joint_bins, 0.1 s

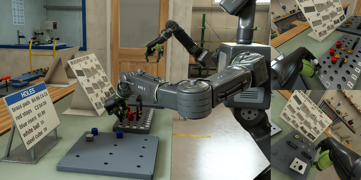R joints 51 74 -13 110 79 -96 19, 432 -405 222, 0 0 -100, 100 9 0, 28, tips 15 17 124, 15 76 125, 6 44 75, -10 40 66, -21 39 60. L joints 74 53 -77 102 82 -50 31, 512 133 45, -15 -34 -93, -91 41 0, 5, tips 15 -32 124, 16 -59 125, 7 -45 63, -10 -42 56, -22 -42 51. Torso joints 409. Base. Camera 296 1172 399, 14 -96 -22, -99 -15 2

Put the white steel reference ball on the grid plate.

127 128 128 128 128 129 128 76 128 128 128 128 128 128 128 128 128 128 128 128 128 128 128 126 127 129 128 126 128 128 0 128 128 128 128 128 128 128 128 128 128 128 128 128 128 128 129 128 128 128
